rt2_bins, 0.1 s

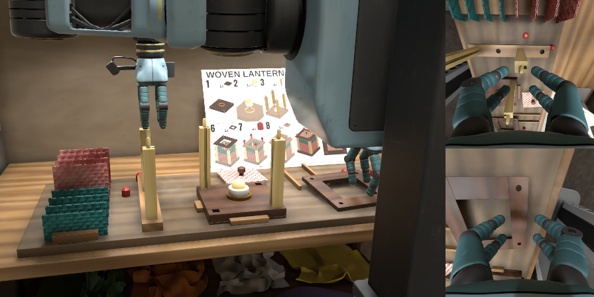R 350 -113 69, 2 0 -100, -98 -19 -2, 46, tips 19 -31 131, 19 31 131, -19 31 131, -19 -31 131. L 460 343 198, 0 0 -100, 100 8 0, 34, tips 18 25 131, 19 -25 131, -19 -25 131, -19 25 131. Base. Camera -502 333 414, 95 -14 -28, -15 -99 0

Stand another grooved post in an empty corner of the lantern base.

0 128 128 128 128 128 128 151 128 128 128 128 128 128 128 128 128 128 128 128 128 128 124 128 128 127 178 128 128 128 128 128 128 128 128 128 128 128 128 128 128 128
